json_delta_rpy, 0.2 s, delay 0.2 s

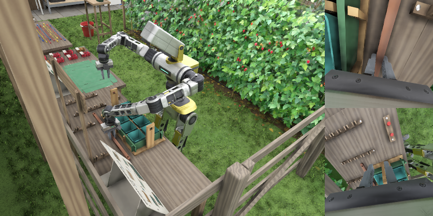R 360 -347 242, 0 0 -100, -98 20 0, 28. L 527 -7 14, 0 0 -100, 100 -6 0, 17. Base. Camera 993 1016 1105, -52 -60 -61, -78 63 4

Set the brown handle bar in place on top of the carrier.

{"left": {"position": {"x": -0.1, "y": -0.1, "z": 12.6}, "grip": 0.00}}
